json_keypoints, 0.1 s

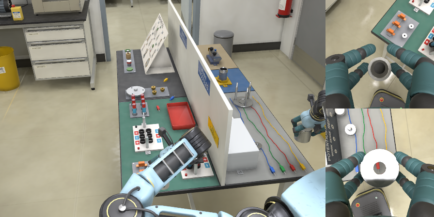R 502 -309 204, 48 -19 -86, -36 -93 1, 42, tips 19 -29 131, 19 29 131, -19 31 130, -19 -31 131. L 483 289 245, 59 25 -76, 38 -93 -1, 16, tips 19 18 129, 19 -14 128, -19 -25 131, -19 25 131. Base. Camera -295 566 980, 79 -29 -53, -36 -93 -2
{"right": {"points": [445.4, -286.7, 307.0, 513.5, -280.3, 203.6, 491.5, -337.9, 204.0], "thumb": [19.0, -28.9, 130.6], "index": [18.6, 29.1, 130.8], "middle": [-18.6, 30.9, 130.4], "ring": [-18.6, -31.5, 130.6]}, "left": {"points": [411.2, 259.6, 336.6, 489.4, 272.9, 244.8, 475.8, 306.0, 245.0], "thumb": [18.6, 18.2, 129.0], "index": [18.6, -13.8, 127.6], "middle": [-18.6, -25.2, 130.8], "ring": [-18.6, 25.1, 130.8]}, "base": [0.0, 0.0, 0.000]}

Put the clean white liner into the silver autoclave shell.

{"right": {"points": [445.3, -286.7, 307.9, 510.8, -287.3, 204.6, 494.1, -331.0, 204.8], "thumb": [19.0, -16.5, 128.2], "index": [19.6, 6.1, 123.8], "middle": [-17.6, 3.8, 121.3], "ring": [-17.6, -4.5, 121.7]}, "left": {"points": [411.4, 259.4, 336.9, 489.4, 272.8, 245.0, 475.9, 305.7, 245.2], "thumb": [18.6, 18.0, 129.0], "index": [18.6, -13.9, 127.6], "middle": [-18.6, -12.3, 127.7], "ring": [-18.6, 12.2, 127.7]}, "base": [1.5, -61.4, 0.073]}
